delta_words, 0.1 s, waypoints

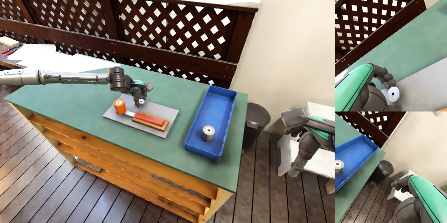R 290 344 190, 0 100 0, 41 0 91, 96, tips 15 -12 123, 21 106 124, 4 106 126, -13 107 122, -28 104 102. L -126 507 533, 0 100 2, -26 2 -97, 38, tips 15 -20 124, 24 -73 125, 6 -74 125, -10 -40 66, -21 -39 60. Base. Camera 541, -1 74 68, 100 1 0

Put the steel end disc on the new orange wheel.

R right 0t500500500m500500500 L near 1 tipaway 0 close 4t500497500i500503500m500503500l500500500 B499500500
